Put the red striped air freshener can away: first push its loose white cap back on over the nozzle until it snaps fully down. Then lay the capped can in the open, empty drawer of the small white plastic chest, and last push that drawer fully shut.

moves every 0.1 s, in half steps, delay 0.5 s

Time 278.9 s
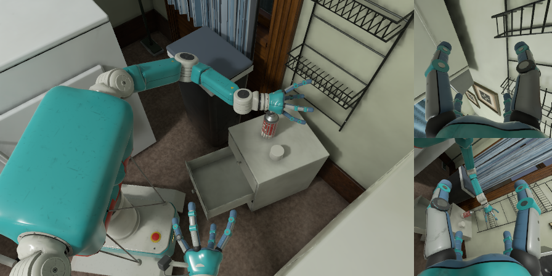C558 R490671299499507600596471503126t500427623i572500623m500572623r428500623e443716222 L576697404600497491509555583126t500573623i573500623m500427623r427500623e469703459

L484554498493490534500t500487503i480500504m500520504r520500504
L484560498491488537500t500502498i503500498m500497498r497500498
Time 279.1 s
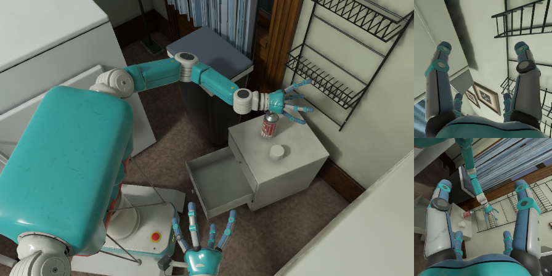C558 R490671299499507600596471503126t500427623i572500623m500572623r428500623e443716222 L576697404600497491509555583126t500573623i573500623m500427623r427500623e469703459

L484562498491488537500t500500498i502500497m500498497r498500497
L484562498491488537500t500502498i506500497m500494497r494500497
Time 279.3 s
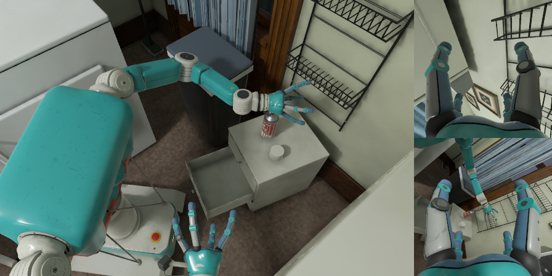C558 R490671299499507600596471503126t500427623i572500623m500572623r428500623e443716222 L575699404600502493505555583126t500572624i572500623m500428623r428500623e470703458

L482560497492490536500t500497499i501500498m500499498r499500498
L482560497494490536500t500495500i497500499m500503499r503500499
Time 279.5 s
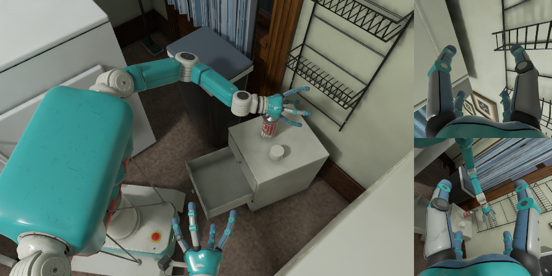C558 R490671299499507600596471503126t500427623i572500623m500572623r428500623e443716222 L574705403599512495497558582118t500566625i565500625m500435625r435500625e470702458

L483562500493488538500t500494499e515498484
L486560498491488537500t500496500i496500500m500504500r504500500
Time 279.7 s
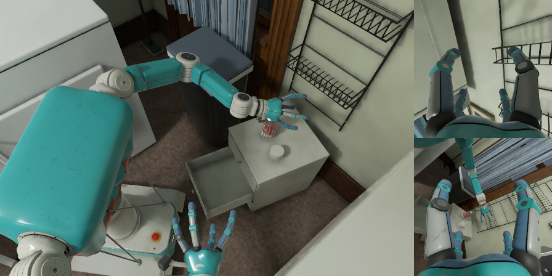C558 R490671299499507600596471503126t500427623i572500623m500572623r428500623e443716222 L572712403597526499485559579111t500564625i561500626m500439626r439500626e471702458

L486560498491488537500i495500500m500505500r505500500
L484562498491490537500t500499500i495500500m500505500r505500500
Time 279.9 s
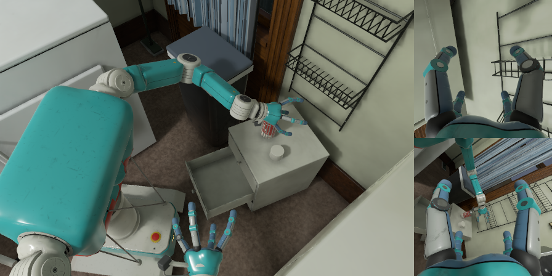C558 R490671299499507600596471503126t500427623i572500623m500572623r428500623e443716222 L570720403592539502474558577115t500565623i564500624m500436624r436500624e472702456

L484562498492490536500t500495500i495500500m500505500r505500500
L485570500492488536500t500492500i495500500m500505500r505500500
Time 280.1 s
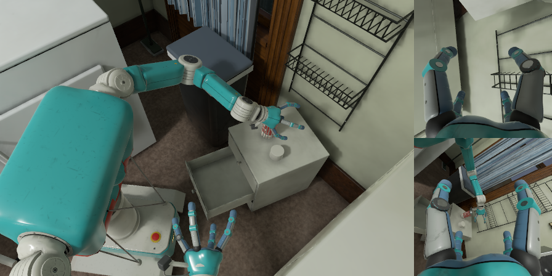C558 R490671299499507600596471503126t500427623i572500623m500572623r428500623e443716222 L568727403586551505463556574110t500562623i562500623m500438623r438500623e473703455

L486578498493490534500t500492500i495500500m500505500r505500500
L489582500495492524500t500499500i495500500m500505500r505500500
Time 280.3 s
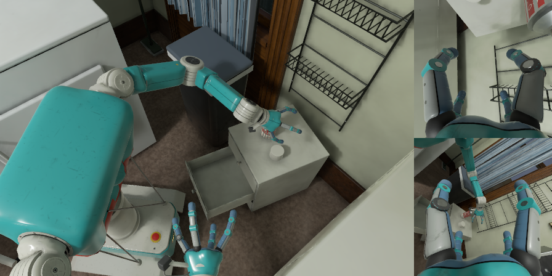C558 R490671299499507600596471503126t500427623i572500623m500572623r428500623e443717222 L567734403578563506452552571106t500559623i560500623m500440623r440500623e475703453

L494576500497496514500t500501500i496500500m500504500r504500500
L496560500t500501500
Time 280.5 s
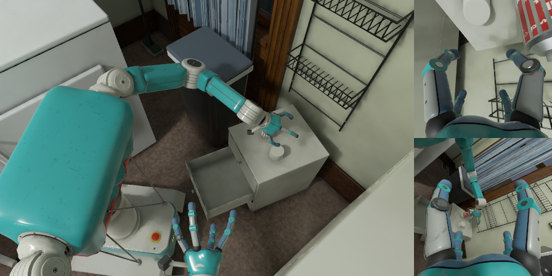C558 R490671299499507600596471503126t500427623i572500623m500572623r428500623e443717222 L565741403568573507443547567102t500558623i557500623m500443623r443500623e476703450

L498536499t500498500
L499516502t500493500i488500500m500512500r512500500
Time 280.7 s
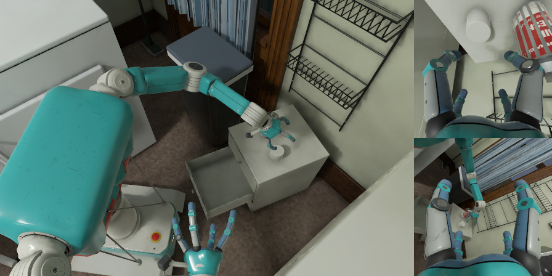C558 R490671299499507600596471503126t500427623i572500623m500572623r428500623e443716222 L563750403557582508434540563094t500553623i555500623m500445623r445500623e477705447

L500504500t500486499i478500497m500522497r522500497
Lt500498500i497500500m500503500r503500500
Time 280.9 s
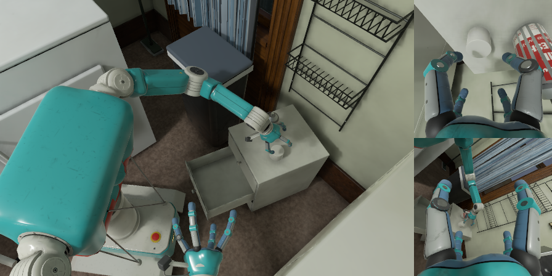C558 R490671299499507600596471503126t500427623i572500623m500572623r428500623e443716222 L562759402551586507430536561090t500552623i552500623m500448623r448500623e478708444

Lt500504500i508500500m500492500r492500500
hold
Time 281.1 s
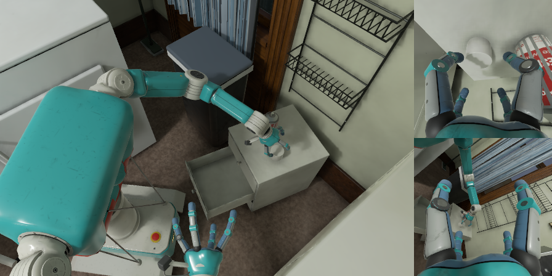C558 R490671299499507600596471503126t500427623i572500623m500572623r428500623e443717222 L562765402549587507429535561089t500552623i551500623m500450623r450500623e477710442

hold
L503506493t500501500i503500500m500497500r497500500
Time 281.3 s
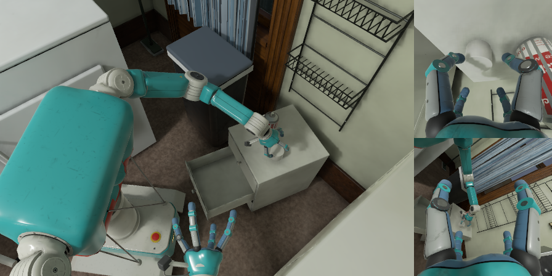C558 R490671299499507600596471503126t500427623i572500623m500572623r428500623e443717222 L562767402549587507429535561081t500548623i546500623m500454623r454500623e477711441

L507516483t500496500i496500500m500504500r504500500
L503532486t500494500i492500500m500508500r508500500
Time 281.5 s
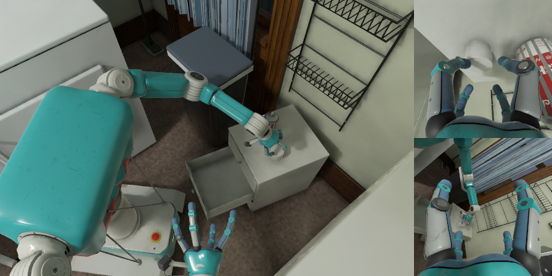C558 R490671299499507600596471503126t500427623i572500623m500572623r428500623e443716222 L562767402549587507429535561069t500544623i538500623m500462623r462500623e477711441

L500540494t500484498i478500497m500522497r522500497
L497540501t500495500i496500500m500504500r504500500
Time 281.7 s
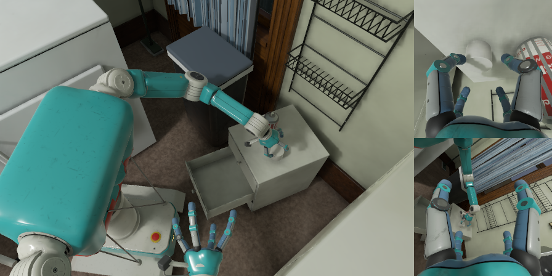C558 R490671299499507600596471503126t500427623i572500623m500572623r428500623e443717222 L562767402549587507429535561083t500549623i548500623m500452623r452500623e477711441

L500528500t500492499i489500499m500511499r511500499
L499514502t500504501i507500501m500493501r493500501
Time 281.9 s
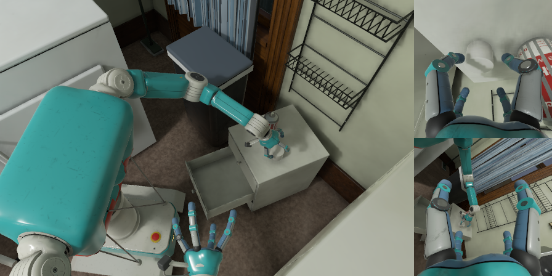C558 R490671299499507600596471503126t500427623i572500623m500572623r428500623e443717222 L563769401549587507429535561084t500549623i549500623m500451623r451500623e478712439

L497510501r494500501
Li507500501m500493501r494500501
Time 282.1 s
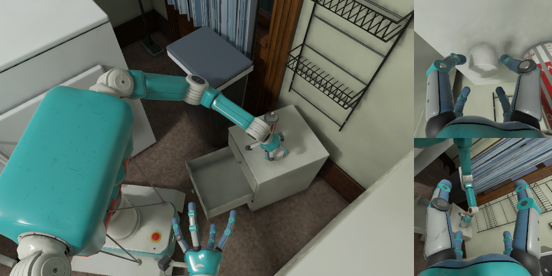C558 R490671299499507600596471503126t500427623i572500623m500572623r428500623e443717222 L563772400549587507429535561076t500545623i544500623m500456623r456500623e478713438

L498496499t500495500i496500500m500504500r504500500
Lt500493500i495500500m500505500r509500500
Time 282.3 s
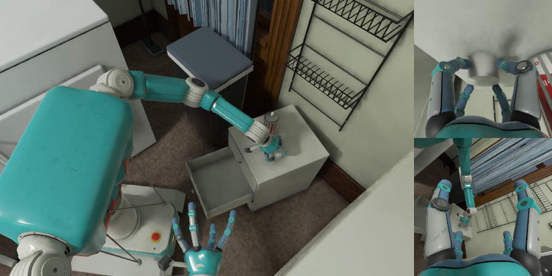C558 R490670299499507600595470503126t500427623i572500623m500572623r428500623e443716222 L563776400550586507429536561062t500539623i537500623m500463623r463500622e477715436

Lt500495500i493500500m500510500r511500500
Lt500495500i495500500m500505500r505500500
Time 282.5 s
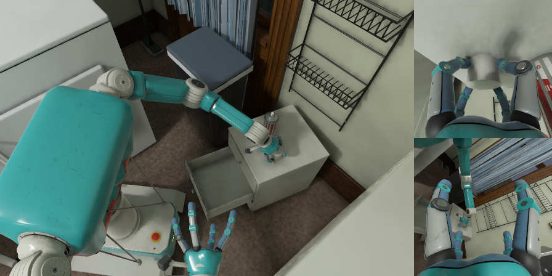C558 R490671299499507600596471503126t500427623i572500623m500572623r428500623e443717222 L563778400549587507429535561063t500539623i537500623m500462623r461500623e477715435

Lt500493498i490500498m500509498r509500498
Lt500478492i471500489m500528489r529500488
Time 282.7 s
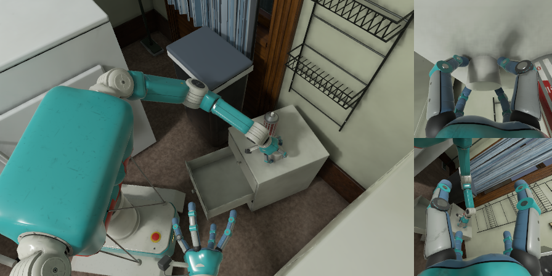C558 R490671299499507600596471503126t500427623i572500623m500572623r428500623e443717222 L563778400549587507429535561070t500542623i541500623m500458623r458500623e477716435

Lt500467484i456500475m500544475r544500474
Lt500466482i454500471m500546472r546500471
